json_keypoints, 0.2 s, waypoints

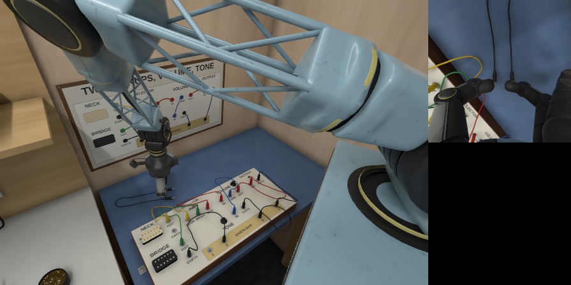R 674 -71 55, 0 0 -100, 64 -77 0, 19, tips 0 -22 158, 30 123 159, 0 20 160, -30 124 157. Base. Camera 182 341 724, 44 -68 -59, -84 -55 2
{"arm": {"points": [674.1, -70.1, 175.1, 662.0, -55.9, 55.0, 686.7, -85.4, 55.2], "thumb": [0.0, -22.2, 157.8], "index": [30.3, 122.7, 158.9], "middle": [0.0, 19.6, 160.0], "ring": [-30.3, 124.4, 156.9]}, "base": [0.0, 0.0, 0.000]}

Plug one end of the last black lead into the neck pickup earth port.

{"arm": {"points": [693.7, -75.6, 162.9, 681.2, -61.1, 42.9, 707.4, -89.2, 42.9], "thumb": [0.0, -22.0, 157.9], "index": [30.3, 125.2, 156.4], "middle": [0.0, 20.4, 160.2], "ring": [-30.3, 125.1, 156.6]}}
